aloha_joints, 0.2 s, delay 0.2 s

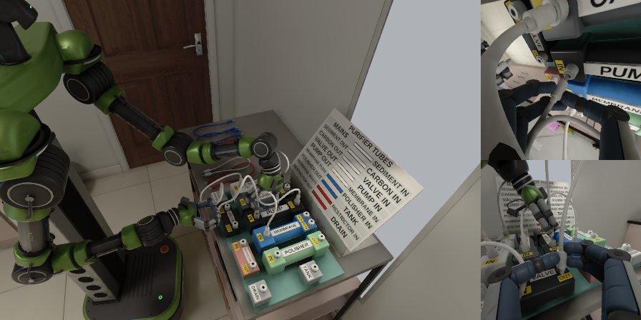R joints -9 -31 132 61 -26 27, 494 -151 973, 99 -13 1, -13 -99 8, 5, tips 0 -10 125, 12 11 131, -12 12 131. L joints -24 47 68 18 -89 -143, 622 -150 966, -43 -48 -77, 90 -13 -42, 0, tips 0 7 127, 12 -14 131, -12 3 126. Torso joints 549. Base. Camera 491 -695 1757, 9 71 -70, 99 -12 1
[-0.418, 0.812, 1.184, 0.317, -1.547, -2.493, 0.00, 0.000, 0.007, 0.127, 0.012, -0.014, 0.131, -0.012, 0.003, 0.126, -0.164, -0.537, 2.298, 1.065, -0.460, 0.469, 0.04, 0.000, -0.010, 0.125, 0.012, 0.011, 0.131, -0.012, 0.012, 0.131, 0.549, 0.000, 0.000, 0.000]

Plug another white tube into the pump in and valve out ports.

[-0.419, 0.805, 1.170, 0.316, -1.526, -2.499, 0.00, 0.000, -0.013, 0.109, 0.012, 0.011, 0.117, -0.012, 0.011, 0.119, -0.163, -0.534, 2.295, 1.067, -0.461, 0.466, 0.00, 0.000, 0.003, 0.117, 0.012, -0.004, 0.122, -0.012, -0.003, 0.122, 0.549, 0.000, 0.000, 0.001]
